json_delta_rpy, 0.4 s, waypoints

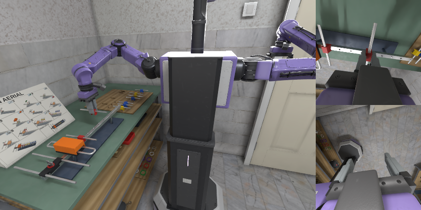R 322 -442 1066, 0 0 -100, 0 -100 0, 94. L -143 529 932, 1 0 -100, 100 1 1, 17. Base. Camera -732 -41 1315, 85 28 -45, 28 -96 -5

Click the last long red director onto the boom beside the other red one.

{"right": {"position": {"x": 0.1, "y": 0.1, "z": 0.0}, "rotation": {"roll": -0.1, "pitch": 0.0, "yaw": 0.0}}, "left": {"position": {"x": -105.6, "y": -31.9, "z": -33.0}, "rotation": {"roll": 0.2, "pitch": 0.6, "yaw": 0.9}, "grip": 0.00}}
